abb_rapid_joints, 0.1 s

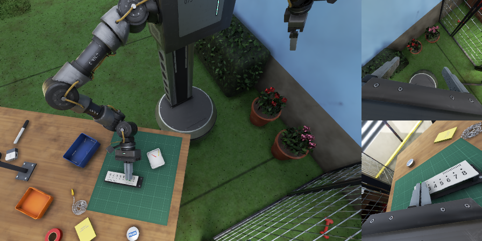R joints 53 71 -123 107 57 -55 107, 470 -566 53, 78 -43 -45, -60 -69 -40, 2. L joints 148 18 -126 134 -71 28 -137, 403 267 384, 14 39 -91, 59 -77 -24, 110. Torso joints 740. Base. Camera 725 -423 883, -41 21 -89, 50 87 -3
T_ROB_R: MoveAbsJ [52.7,71.1,-122.6,106.7,56.9,-55.0,107.2], vmax, fine, tool0;
T_ROB_R: g_MoveTo 1.8;
T_ROB_L: MoveAbsJ [147.6,17.7,-125.8,134.3,-70.8,28.1,-137.2], vmax, fine, tool0;
T_ROB_L: g_MoveTo 110.0;
Set_torso [740.2];
Set_base [0.0,0.0,0.0];

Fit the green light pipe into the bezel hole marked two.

T_ROB_R: MoveAbsJ [52.8,71.7,-122.6,106.9,55.8,-54.7,107.9], vmax, fine, tool0;
T_ROB_R: g_MoveTo 0.0;
T_ROB_L: MoveAbsJ [147.7,17.7,-125.8,134.3,-70.8,28.2,-137.2], vmax, fine, tool0;
Set_base [-0.1,0.0,0.0];
